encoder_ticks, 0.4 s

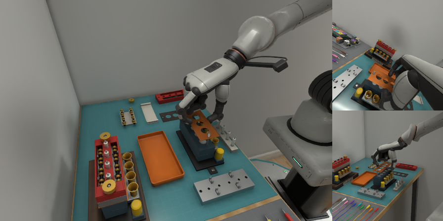R joints 5 -14 134 42 26 -59, 549 49 105, 15 14 -98, 97 17 17, 30, tips 23 32 157, 24 102 158, 9 64 90, -15 61 80, -32 60 73. Torso joints 415. Base. Camera 713 451 462, -13 -80 -59, -99 15 1
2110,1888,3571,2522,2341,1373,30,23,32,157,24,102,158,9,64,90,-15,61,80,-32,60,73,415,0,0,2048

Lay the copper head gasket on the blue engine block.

2107,1889,3574,2523,2332,1381,15,24,44,154,26,89,153,9,64,90,-15,61,80,-31,60,73,415,0,0,2048
